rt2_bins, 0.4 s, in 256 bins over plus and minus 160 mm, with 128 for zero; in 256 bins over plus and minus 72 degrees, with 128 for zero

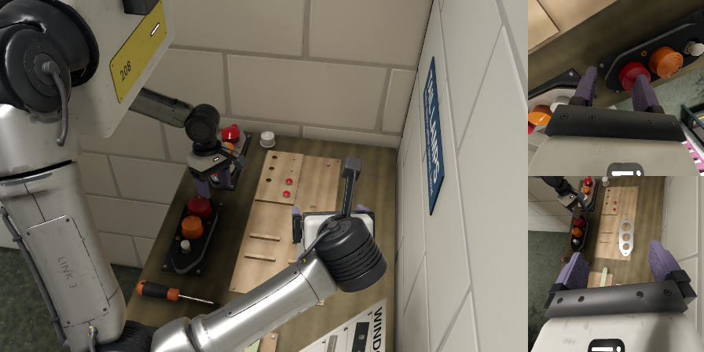R 407 -101 378, -21 80 -56, 97 25 -1, 94. L 107 204 92, 13 -20 -97, -56 -82 9, 56. Camera 423 -656 1010, -15 70 -70, 98 20 -1

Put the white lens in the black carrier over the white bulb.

0 128 128 128 128 128 128 0 138 161 126 135 131 157 103
